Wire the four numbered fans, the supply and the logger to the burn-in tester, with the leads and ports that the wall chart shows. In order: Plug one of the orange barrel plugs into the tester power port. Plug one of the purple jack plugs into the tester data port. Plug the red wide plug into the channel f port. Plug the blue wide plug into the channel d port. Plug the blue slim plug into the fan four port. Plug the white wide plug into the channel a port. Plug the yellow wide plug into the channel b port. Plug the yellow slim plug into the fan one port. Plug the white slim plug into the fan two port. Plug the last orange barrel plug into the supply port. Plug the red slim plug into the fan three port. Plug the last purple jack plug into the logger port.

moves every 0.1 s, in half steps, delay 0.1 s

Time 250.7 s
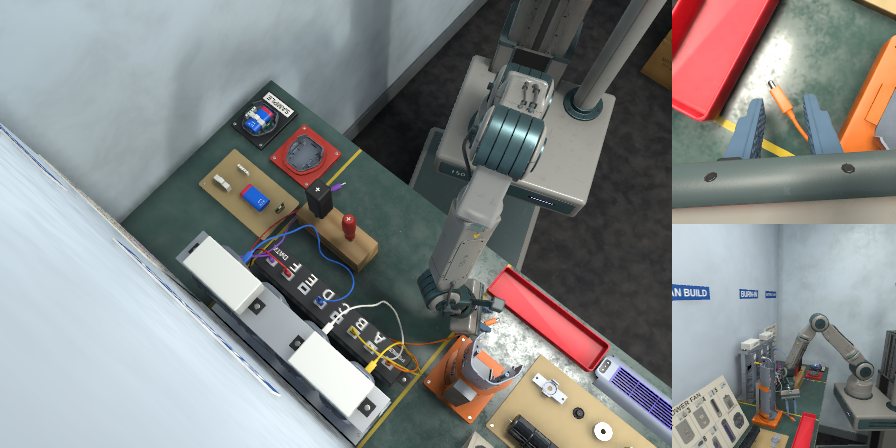C569 R566830316557581488480500402029e550703360

R510514500496514488500
R510518500498512489500
R508520499497508493500
R507524497
R506516499
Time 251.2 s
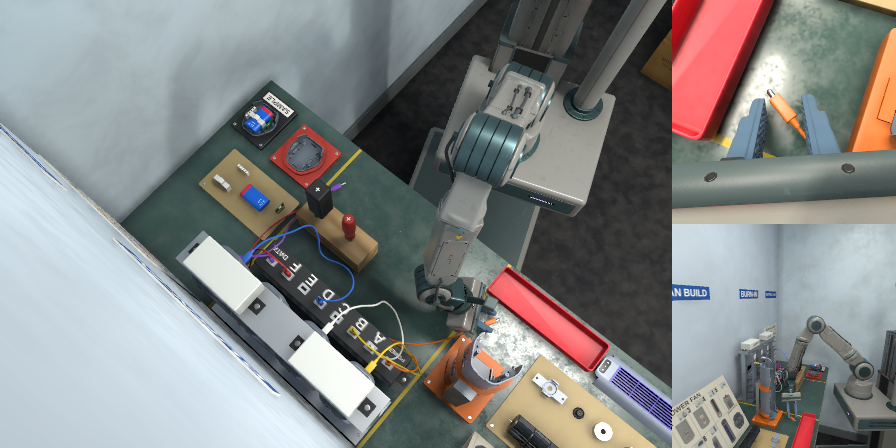C569 R568834316562576480470500405029e544707358

R503506500
R503506500500500500471
hold
hold
hold
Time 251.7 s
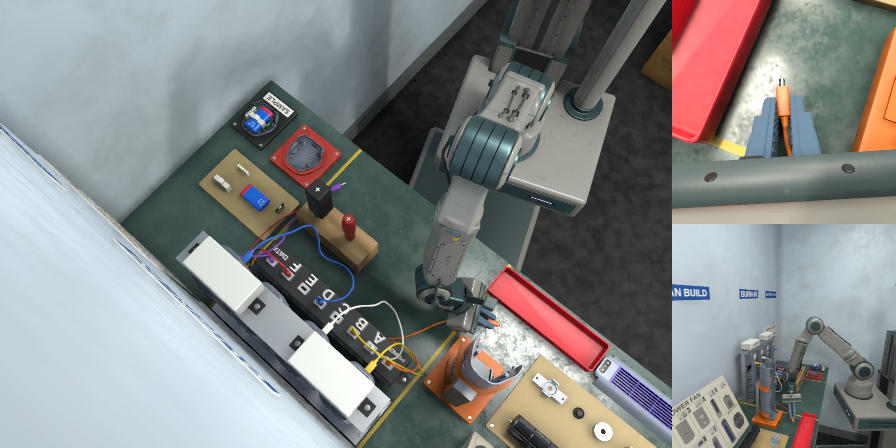C569 R568834316563575480470500405010e544708358

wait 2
R501482498
R500456497499502502500
R493428500499510502500
R485418504496520502500
R474422501493530503500
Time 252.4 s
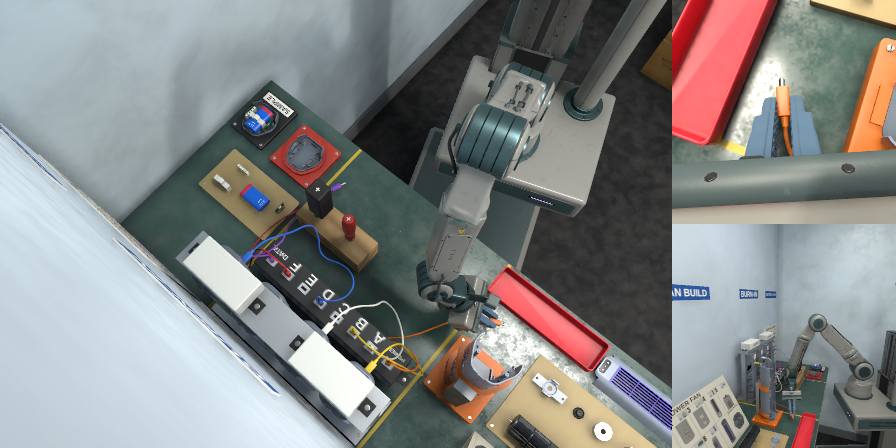C569 R567823316560576475464498407010e548698366

R469430502493536503500
R464438502493540503500
R463440503492540504500
R463440503490540503500
R462440502490540503500
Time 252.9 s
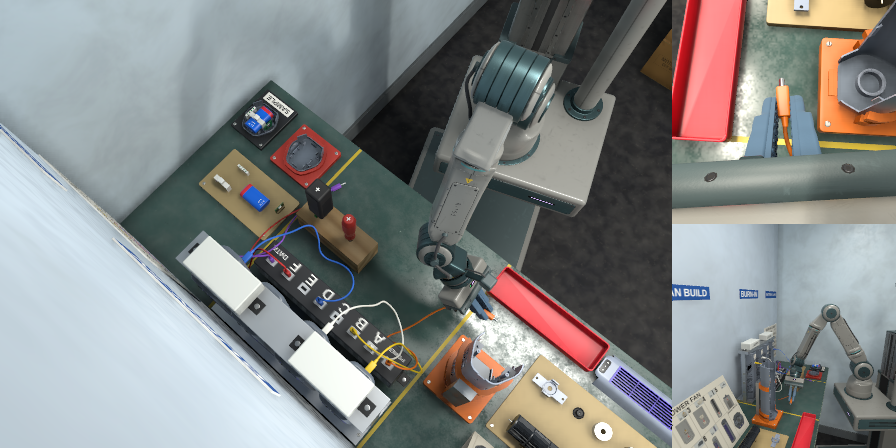C569 R559808316548575455438492422010e554686383

R460442501492542504500
R460442501491540506500
R460444498491540506500
R458444497489540505500
R456448496490542503500
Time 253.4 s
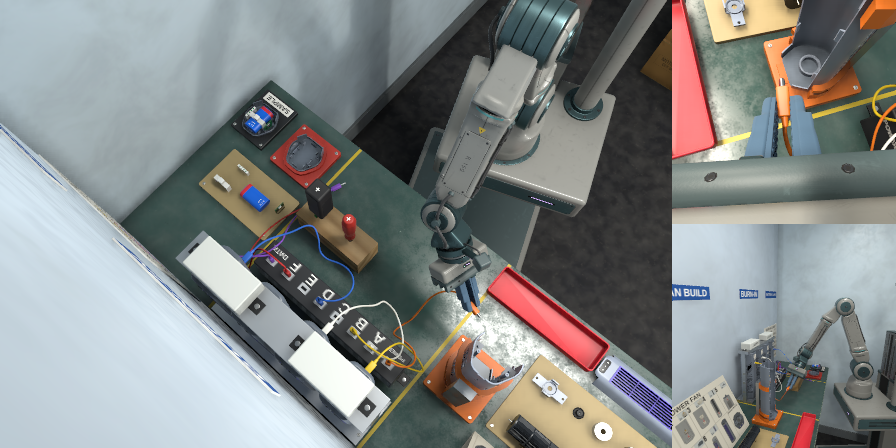C569 R549794316525573436416484449010e563678399

R453448494492542504500
R451450490493542503500
R450450484493540503500
R452450481493540503500
R453448476493542503500
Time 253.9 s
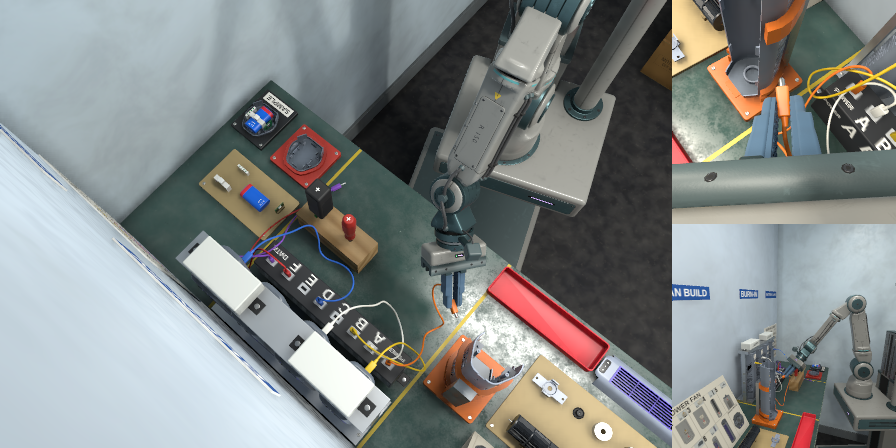C569 R537781314499569427404480483010e570675409

R455446473493542500500
R453442469494542498500
R454442468495540497500
R456440466496540495500
R458436465495540494500
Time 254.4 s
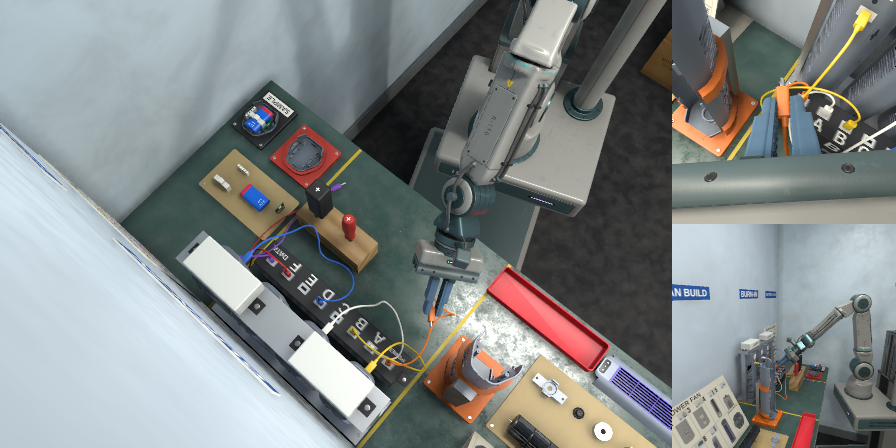C569 R526768306473566429404481519010e573675411

R458432463496540492500
R457430464498540489500
R457428464498540486500
R461426465497538483500
R461428465498536482500e492506467
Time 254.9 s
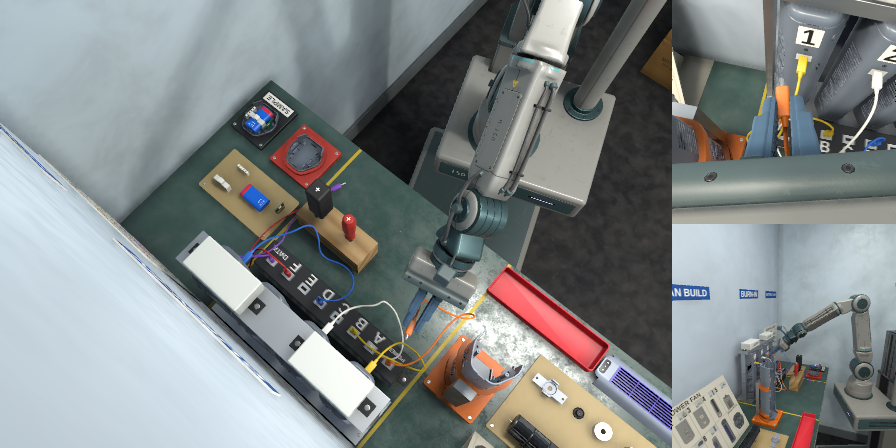C569 R515751297457568440414491551010e571676407

R457452460498530482500
R456480451499522484500
R457508457499514492500
R467522467500506497500
R483518483
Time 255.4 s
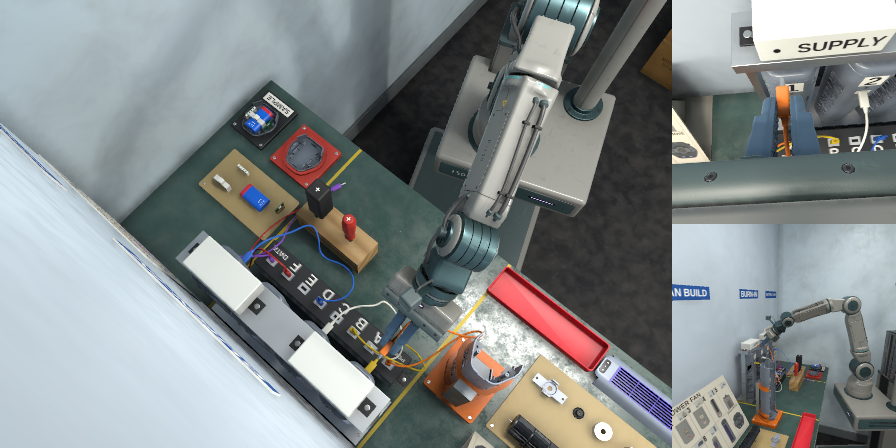C569 R505744287455573449426501567010e566679395

R493508493
hold
hold
hold
R497498490501500498500
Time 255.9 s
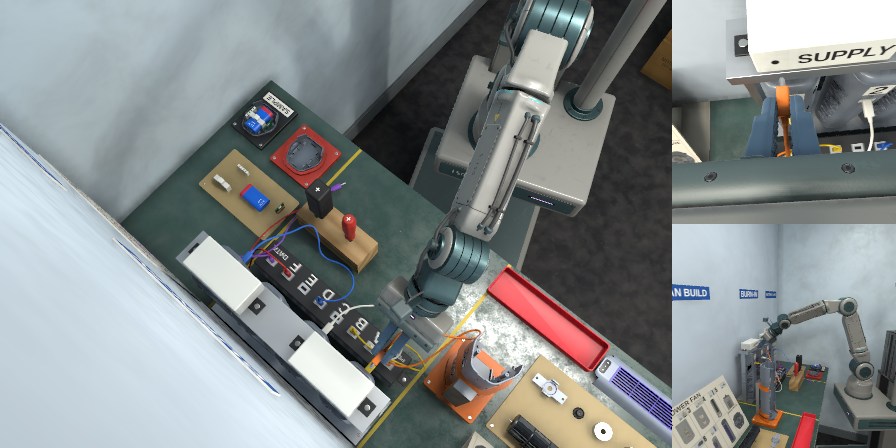C569 R504746285454573449426501567010e565679393

R494498481
R491500479
R490500486
R490498490500500500500
R491498489
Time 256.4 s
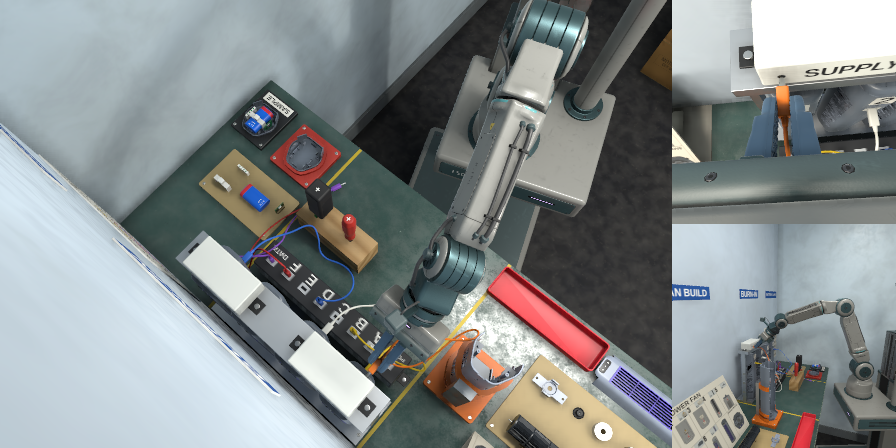C569 R502746281455574450426501567010e563681390

R491500491
R493500493
hold
hold
R491500491
R488500486
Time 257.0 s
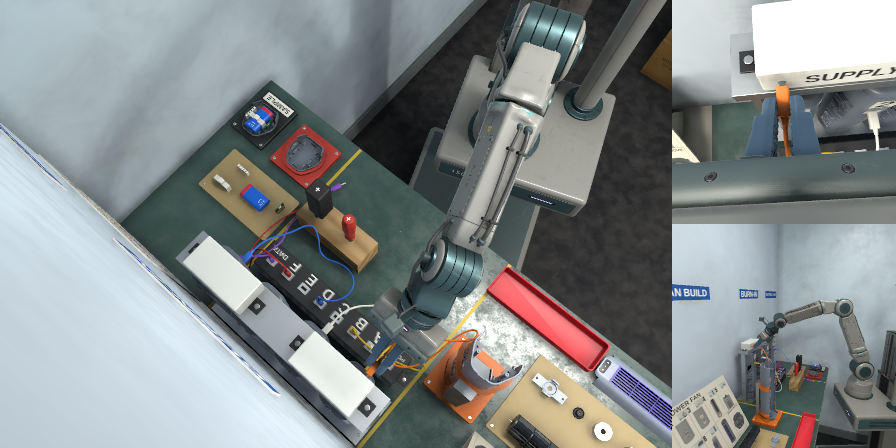C569 R501746281455574450426501568010e562682389

R484500484
R482500480
R486500485
R488500486
R495500494
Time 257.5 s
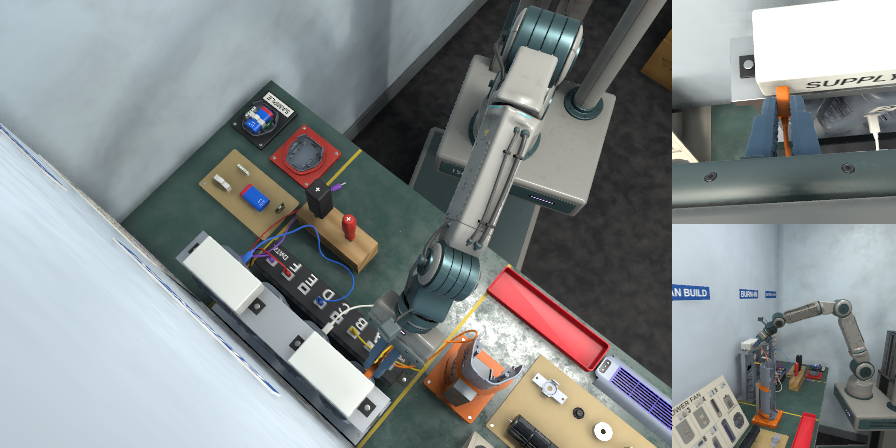C569 R500746280456575451426501567010e561682387

R502500501
R502500504
hold
R500500503
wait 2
R500500503502500501522
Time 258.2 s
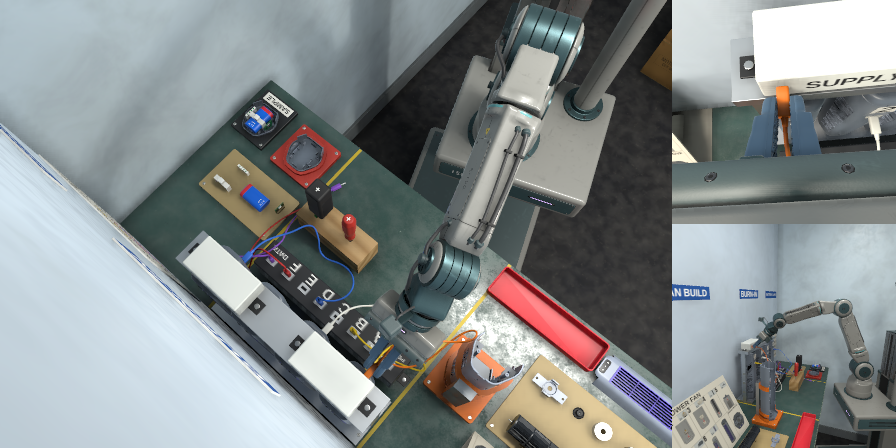C569 R500746280455574449426501567010e562682388

hold
hold
hold
R505492506
R516476519
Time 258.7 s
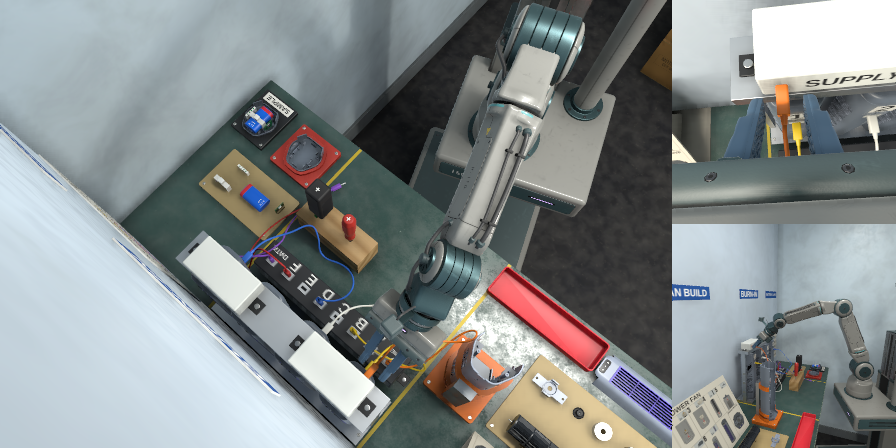C569 R501745281455574450426500567032e563681389

R527458534
R534444549
R513458561503498507500
R473490572506496519500
R435524577510492527500
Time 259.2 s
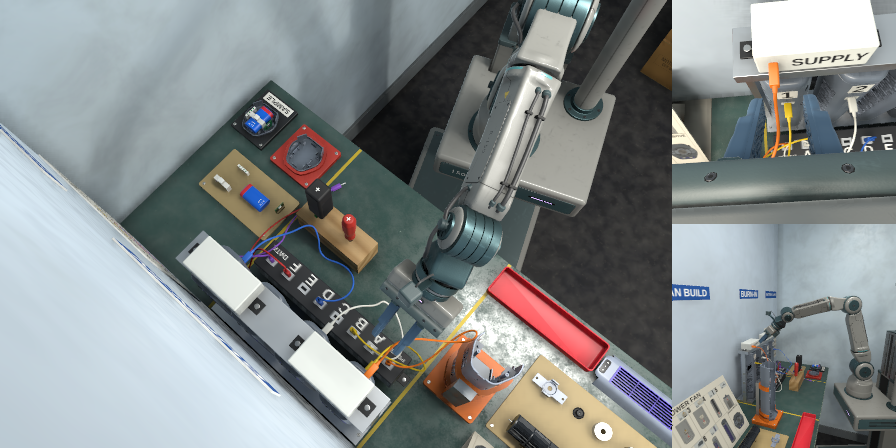C569 R502737295450571450425492566032e568677401

R418540577512490528500
R417542576512488528500
R417542576512488528500
R419542575511486525500
R420540578513484524500
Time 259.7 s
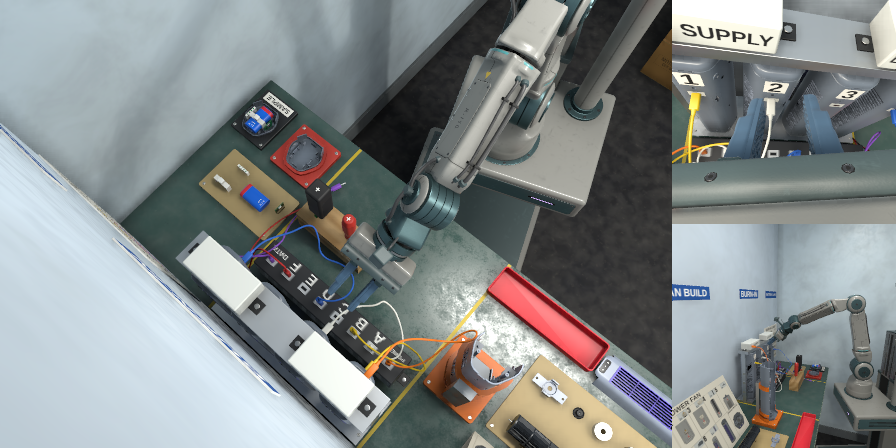C569 R481748314439563451423468555032e568676407

R428534574510484520500
R440528563508484516500
R449522554508486513500
R455518546507488510500
R463514538507490507500e472502519
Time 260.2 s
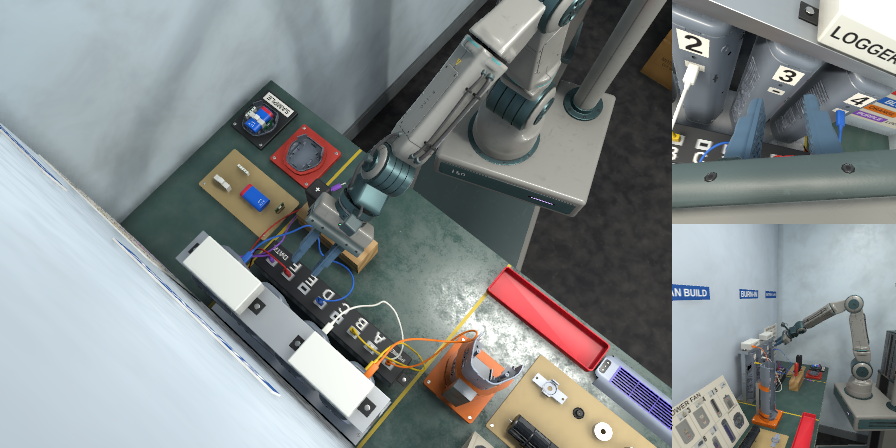C569 R467754328438558447422455543032e564676409

R472512529507490505500e468502524
R475510529505492503500e473502525
R474510530504492505500e476502520
R477510525502492504500
R475510529504492505503
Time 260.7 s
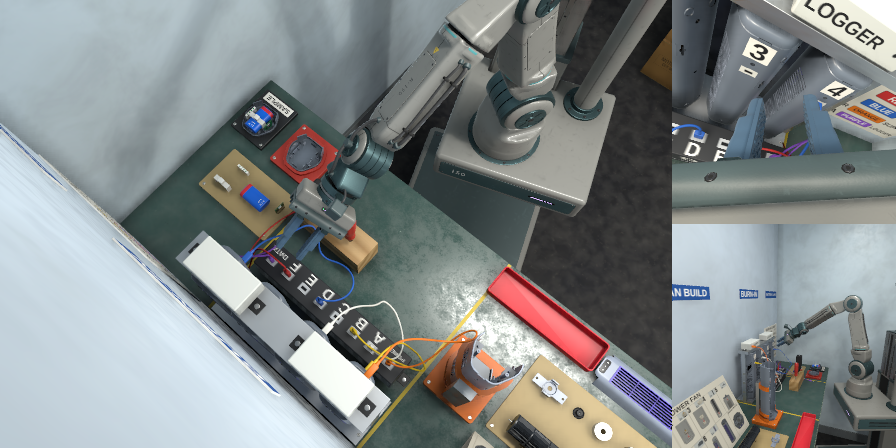C569 R462756334440558445421451536032e557677414

R465516542507486505500
R457520557509480504500
R450528570509476501500e459512523
R448538576512470501500
R453548580514466498500
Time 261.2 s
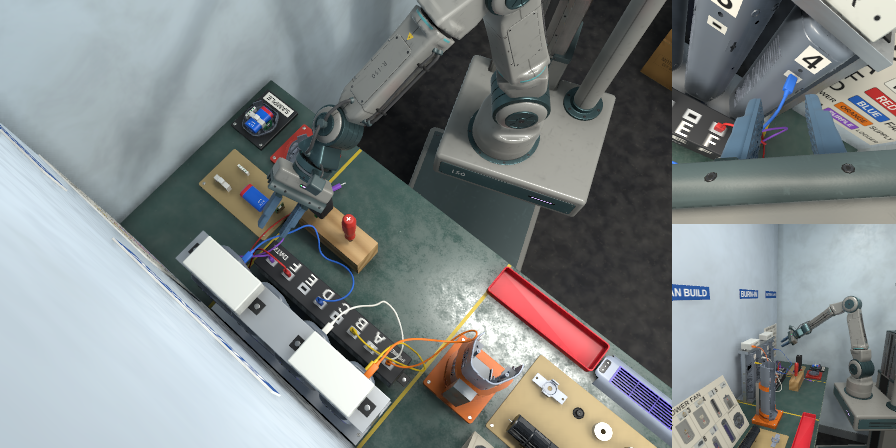C569 R450763350450561438417447515035e548679419

R458558583515464493500
R471564575515462489500
R485568563512462486500
R495570555510462485500
R500572552509464484500
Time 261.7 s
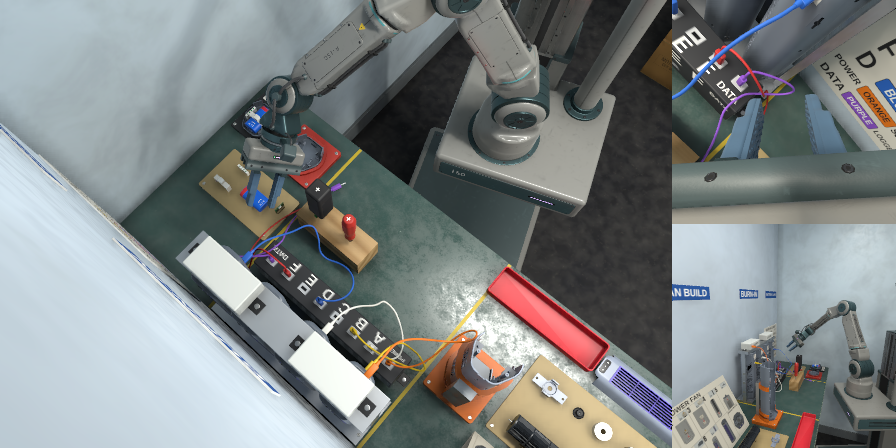C569 R445779367478571433413455481035e531687424

R505572548508464486500
R511572543506462485500
R517572542504462483500
R520574541503462485500
R521576542500462486500
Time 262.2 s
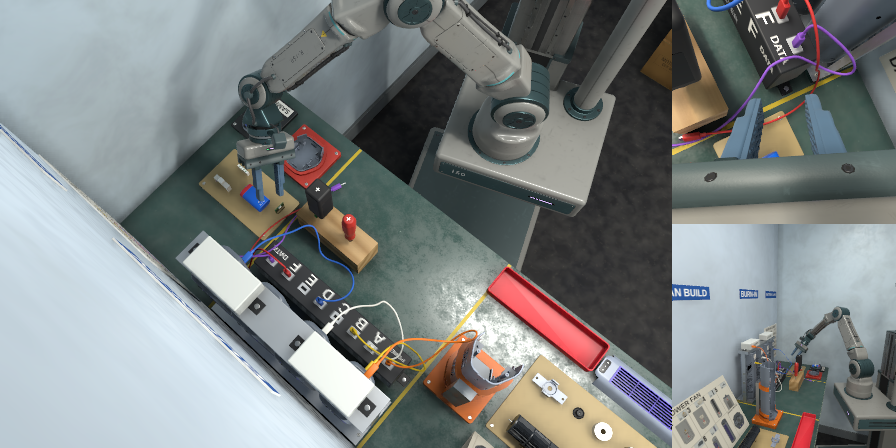C569 R449798378509574433419467452035e515699429

R524576542499462484500e438564525
R525576540499462484500
R527578539498462486500
R528582533495468489500
R528582515496478492500
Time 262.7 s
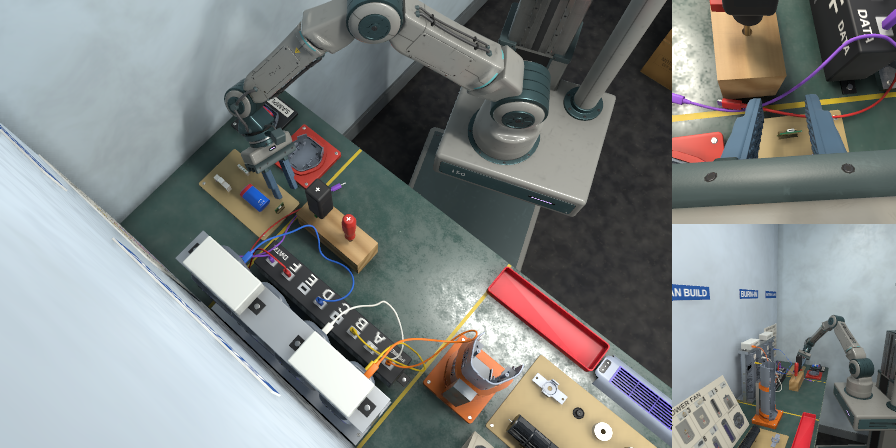C569 R455815387536570438432473431035e500716433

R527574500498488496500
R521558488501494498500
R515542489
R507520493
hold
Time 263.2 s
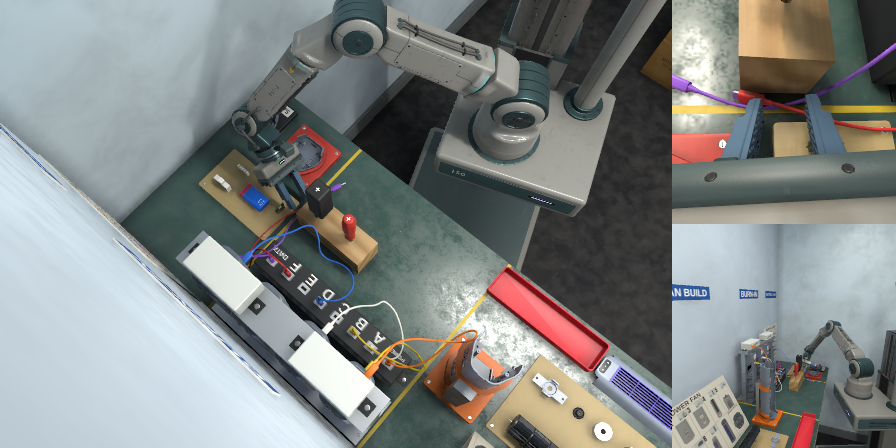C569 R459828386541568440436474428035e495723433

hold
R500500500
hold
R510500493
R521500481
R531500470
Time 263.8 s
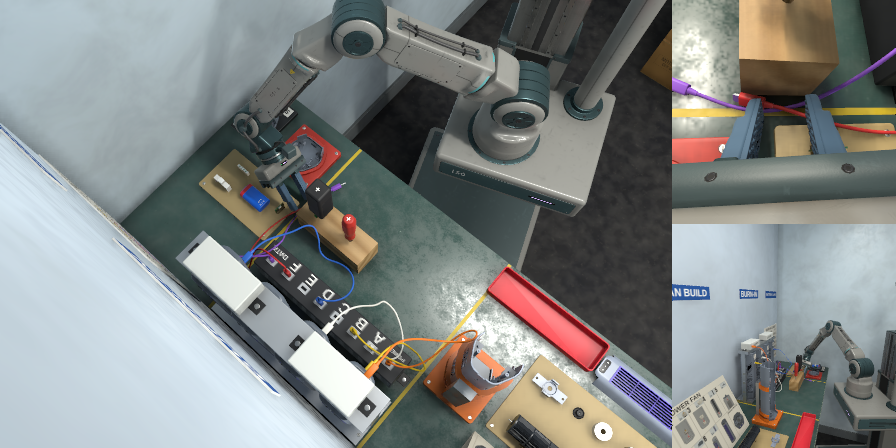C569 R461828384540569440436474428035e496722432

R534500470
R536500469
R537500465
R537500465
R539500466e507490497
